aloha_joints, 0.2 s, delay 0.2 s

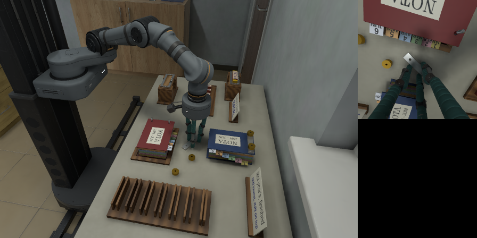R joints -36 65 62 54 -21 75 -107, 619 -150 16, 0 0 -100, -84 54 0, 30. Torso joints 655. Base. Camera 664 -827 655, -12 77 -62, 99 17 2
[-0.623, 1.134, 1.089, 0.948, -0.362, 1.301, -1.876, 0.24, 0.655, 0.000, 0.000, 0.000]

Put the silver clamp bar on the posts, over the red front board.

[-0.616, 1.126, 1.048, 0.961, -0.374, 1.334, -1.882, 0.17, 0.655, 0.000, 0.000, 0.000]
